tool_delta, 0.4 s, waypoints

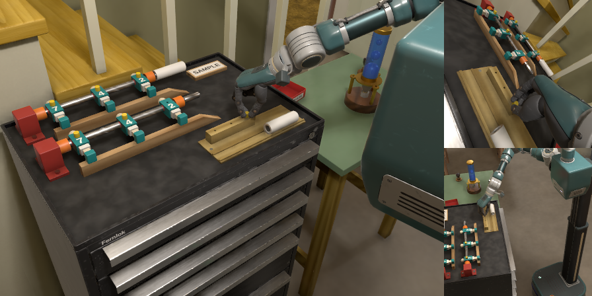R 79 608 874, -4 100 2, -93 -5 36, 3, tips 15 37 124, 24 54 126, 6 56 126, -9 40 58, -21 40 53. Base. Camera 651, 2 64 77, 100 -2 0

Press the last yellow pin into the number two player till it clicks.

R504518461499500500497t501513496i498494498m500493497r499501498l500500499 B500500500
